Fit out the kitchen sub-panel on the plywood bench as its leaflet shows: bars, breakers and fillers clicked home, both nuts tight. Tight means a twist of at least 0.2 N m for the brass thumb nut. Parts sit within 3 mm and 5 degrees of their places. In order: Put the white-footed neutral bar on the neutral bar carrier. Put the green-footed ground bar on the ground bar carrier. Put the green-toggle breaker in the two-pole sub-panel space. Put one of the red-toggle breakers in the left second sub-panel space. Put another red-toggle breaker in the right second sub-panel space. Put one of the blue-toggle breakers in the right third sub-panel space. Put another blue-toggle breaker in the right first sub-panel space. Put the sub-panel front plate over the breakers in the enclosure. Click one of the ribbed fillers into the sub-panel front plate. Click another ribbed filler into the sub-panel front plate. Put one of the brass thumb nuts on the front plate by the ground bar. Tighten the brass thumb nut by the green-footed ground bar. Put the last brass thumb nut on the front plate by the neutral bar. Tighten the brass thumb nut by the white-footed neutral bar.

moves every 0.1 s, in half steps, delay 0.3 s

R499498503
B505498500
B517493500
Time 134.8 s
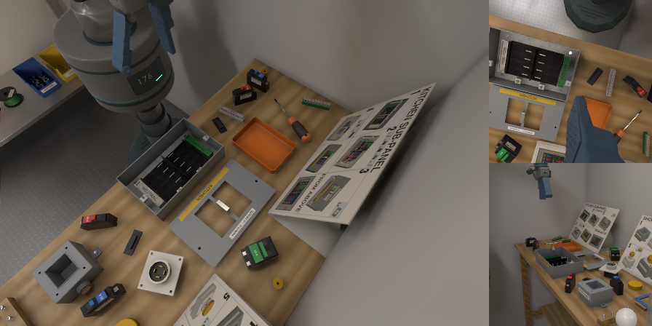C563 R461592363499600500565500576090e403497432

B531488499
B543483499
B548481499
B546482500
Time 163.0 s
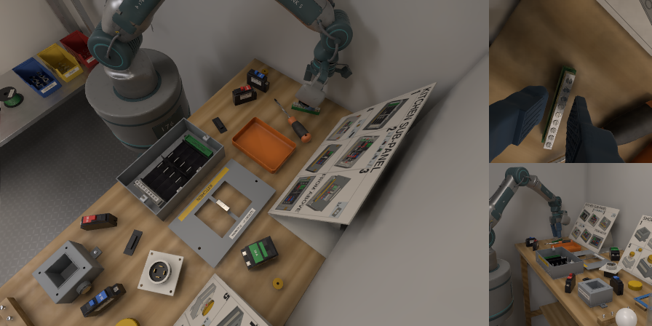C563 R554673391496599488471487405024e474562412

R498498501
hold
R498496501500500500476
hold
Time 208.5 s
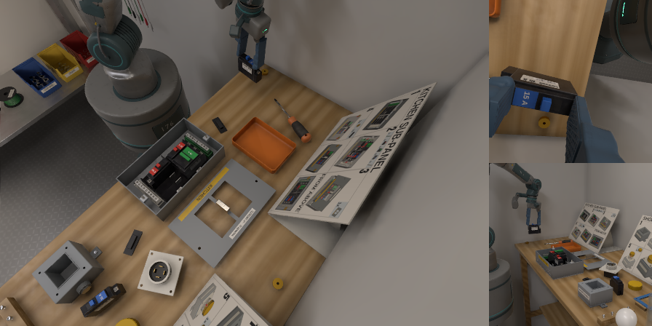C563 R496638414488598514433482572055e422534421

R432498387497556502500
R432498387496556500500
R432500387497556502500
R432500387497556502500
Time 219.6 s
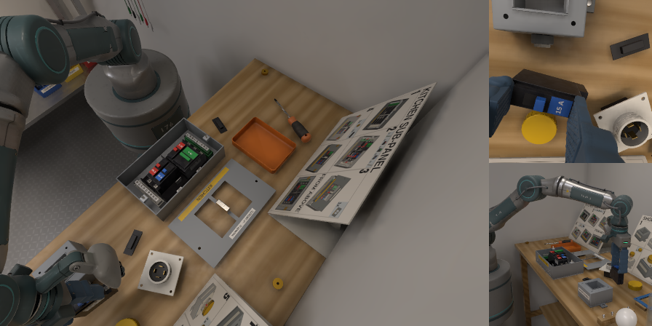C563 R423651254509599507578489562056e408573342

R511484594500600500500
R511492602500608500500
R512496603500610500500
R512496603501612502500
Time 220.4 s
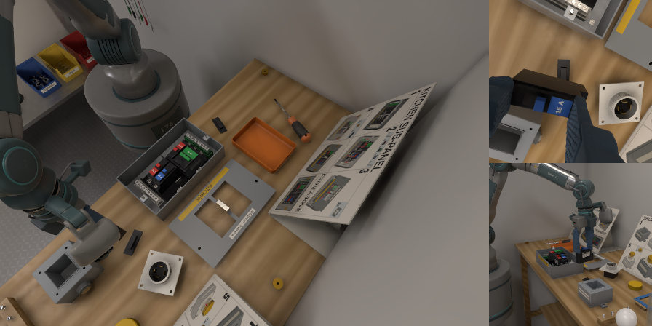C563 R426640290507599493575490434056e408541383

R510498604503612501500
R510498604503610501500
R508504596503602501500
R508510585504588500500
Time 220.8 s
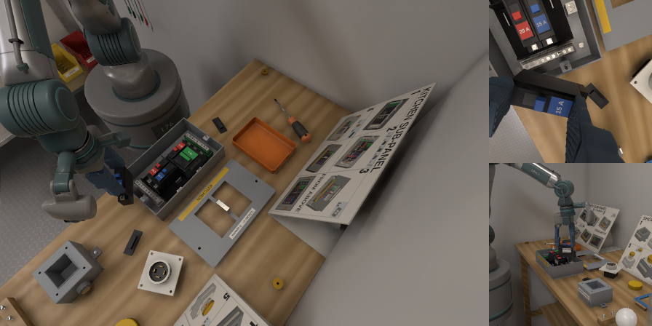C563 R428640312500599490503490401056e407534402

R505524559503562498500
R503532535502536499500
R502530515502516499500
R500518504
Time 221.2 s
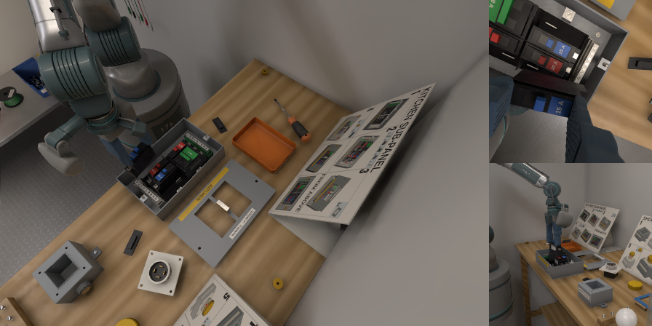C563 R430643329494600492444490418056e406532412

R499508503
hold
hold
hold
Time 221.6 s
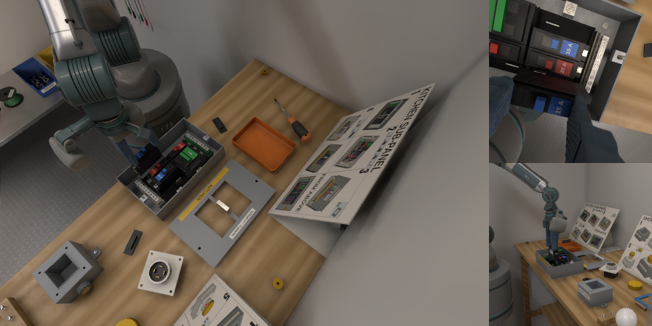C563 R430648330494600493439491422056e406533410

R499502503
R501508502
R501516502501500502500
R501520502
R501522502
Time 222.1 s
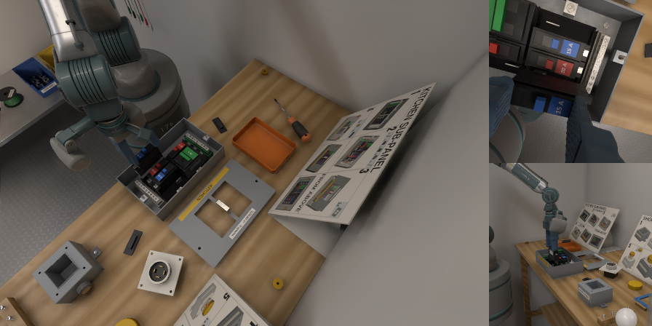C563 R430649331494600493439491422056e407533410

R499522503
R499522503
R501520502
R502520503
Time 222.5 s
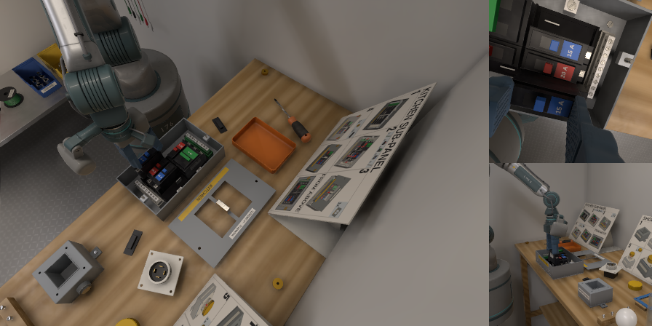C563 R430654330493600494439491422056e408533407

R502520503
R502520503
R501518502
R499518503
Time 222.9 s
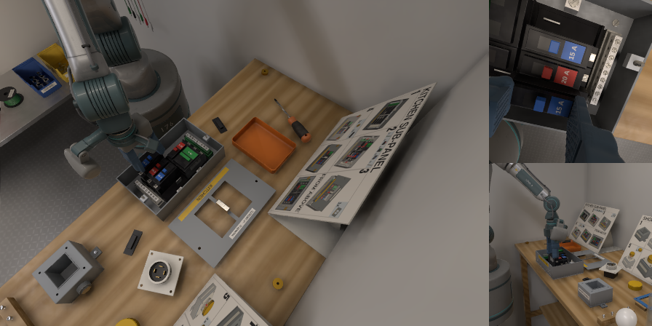C563 R430659330493600494439491422056e409534403

R499518503
R499518503
R499522503
hold
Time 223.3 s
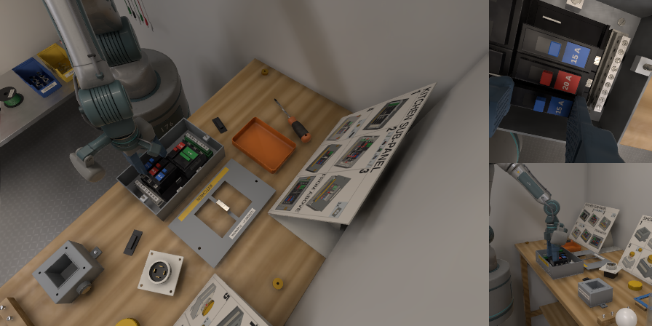C563 R430662331494600494439491421056e410535401

R498518501
R498508501
R498496501
R498494501
hold
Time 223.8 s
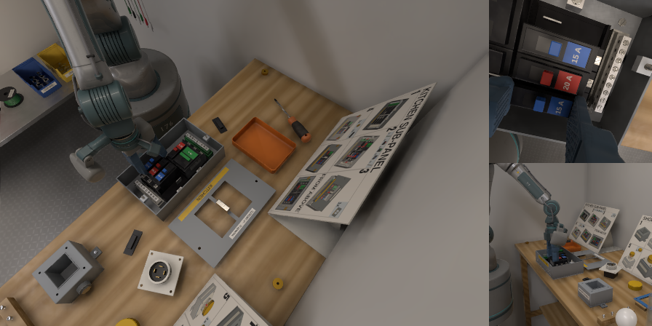C563 R430663331494600494439492421056e410535400

hold
R498494501498502501510
R498496501498502501507
hold
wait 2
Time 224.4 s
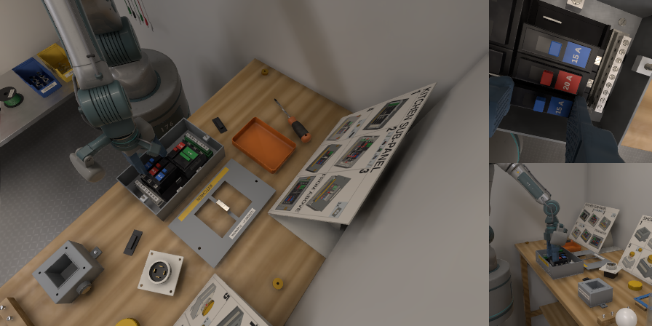C563 R430663331494600494439492422057e410535401

hold
hold
R501496502
hold
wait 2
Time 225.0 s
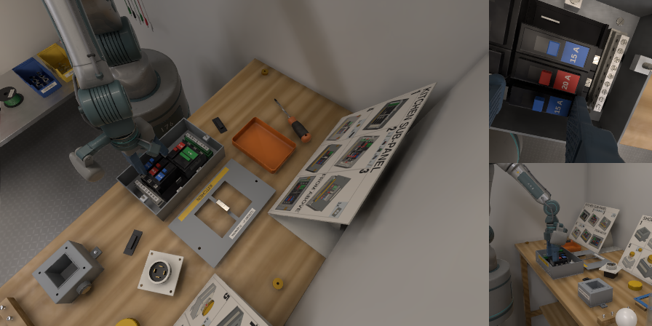C563 R430663330494600493438491422063e410534401

R499490503
R501480502
R508464498
R523454492500500500463
R549456477502500499500
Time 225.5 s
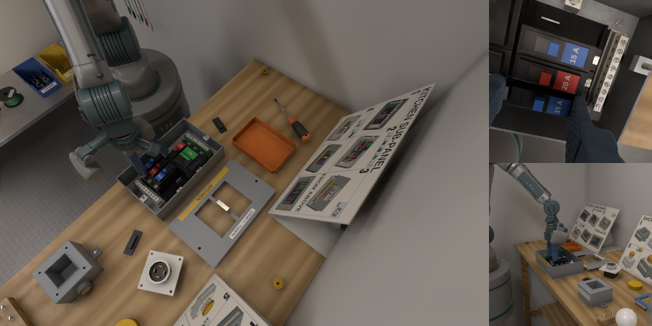C563 R430662330494600493438491422063e410534402

R575466465503500498500
R596482454505498497500
R607492450504500495500
R612498447504500495500
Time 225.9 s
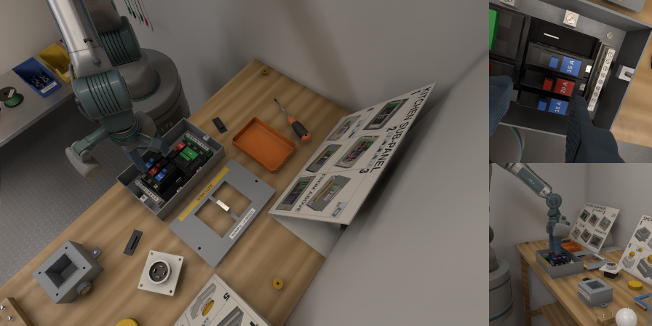C563 R438653327494600494438492422034e412535401

R613498449504500495500
R613500449503500494500
R605504451503500494500
R585516460
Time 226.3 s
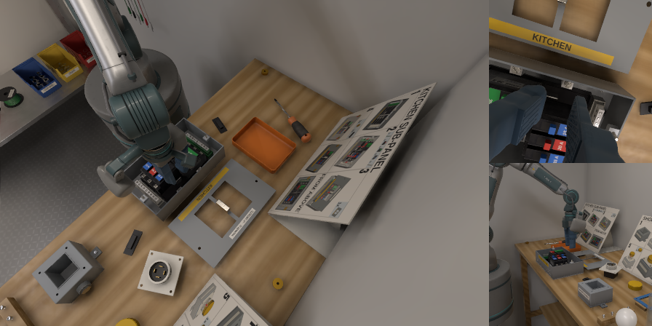C563 R457652317495600497438495422026e420539391

R561530470
R532542484500500496500
R513548495
R500538500
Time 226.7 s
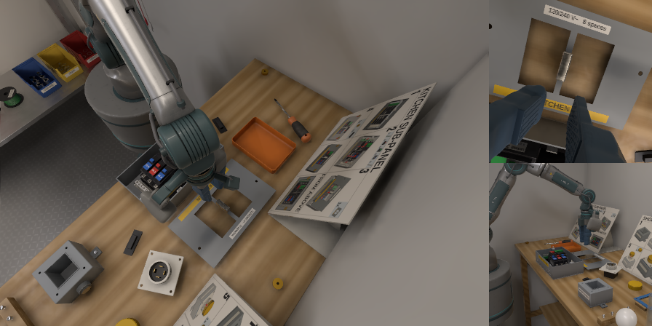C563 R481654306498600500438499422026e434550376

R499524503
hold
R499502503
hold
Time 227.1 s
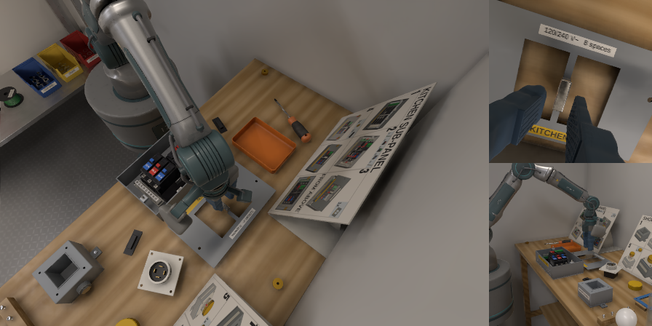C563 R484663305499600501438500422026e436553373

hold
R500510504
R500526504
R502538503
R502536503
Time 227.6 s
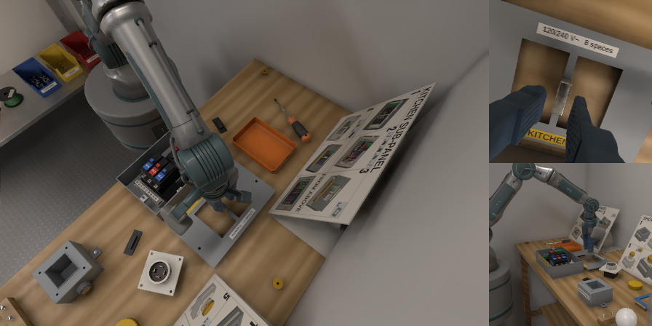C563 R484664305500600500438500422026e436553373

R500528504
R500514504
R500504504
hold
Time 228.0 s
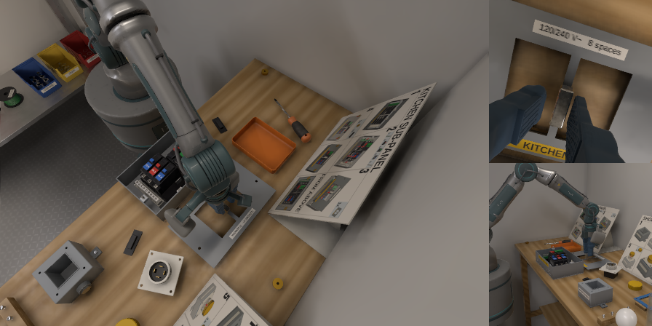C563 R484671305499600500438500422026e438555371

hold
R501498502500500500474
hold
hold
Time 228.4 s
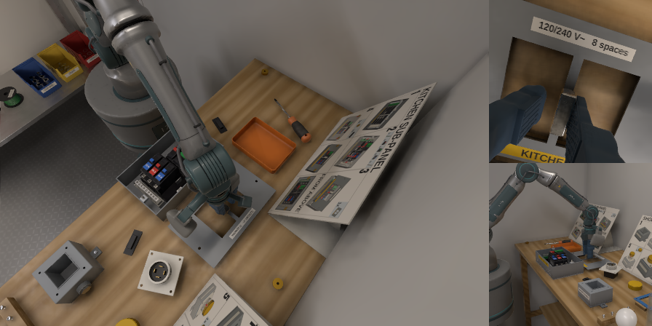C563 R484674306500600500438500422026e439556370

R499496503
hold
hold
R499496503500500500500
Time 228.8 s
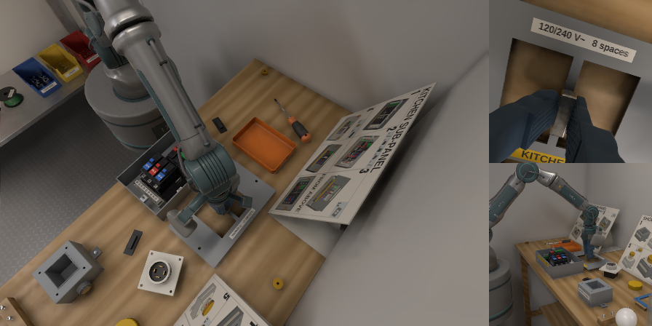C563 R484674305499600500438500422013e439556370

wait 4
R499494503
hold
R499494503
hold
hold
R499482503
R499464503
R499434503
R497410506
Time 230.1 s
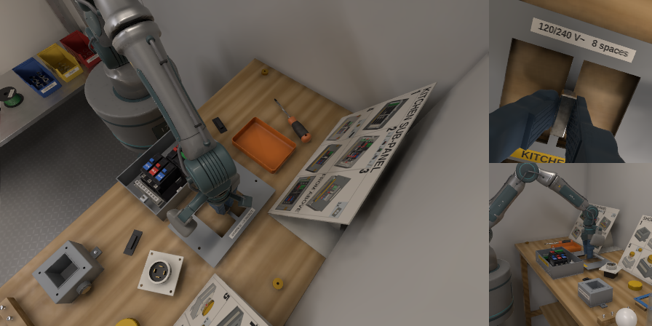C563 R484674306499600500438500422013e439556370

R484406516
R466418530
R442446548
R424470565
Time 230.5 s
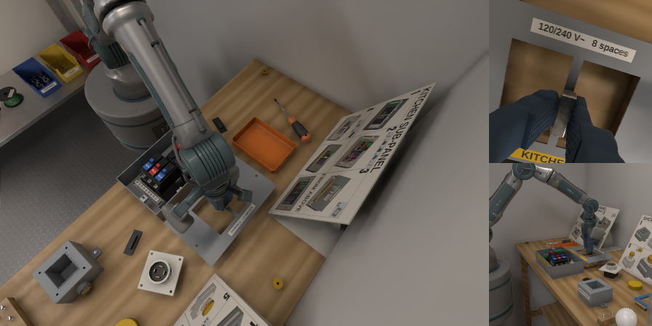C563 R484660306499600500438500422013e434549377

R409486576
R405492580
R409498578499500503500
R416504572
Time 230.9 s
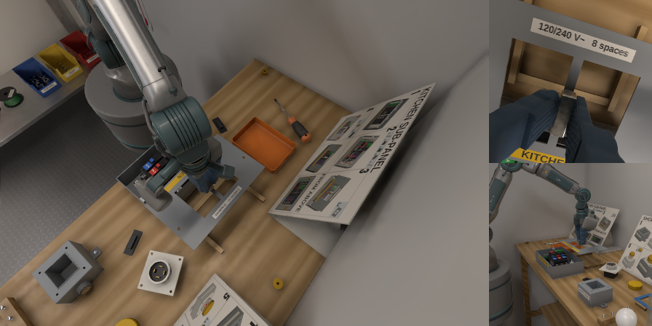C563 R471651317500600500438500422013e423540390

R433510556
R451514539
R475516521
R491512509
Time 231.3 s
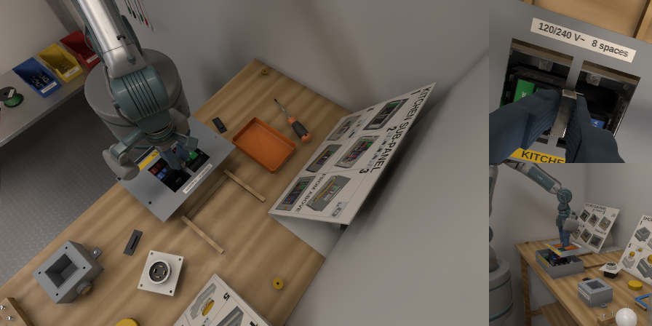C563 R452651332499600499438499422013e413534403

R497504504
hold
hold
hold
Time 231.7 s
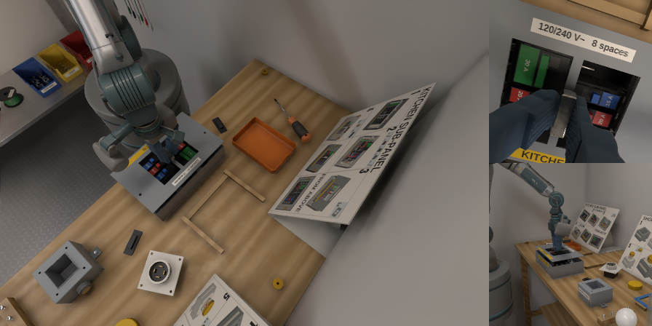C563 R448655335499600499438499422013e412534404

hold
hold
R501496502
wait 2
R499496503
hold
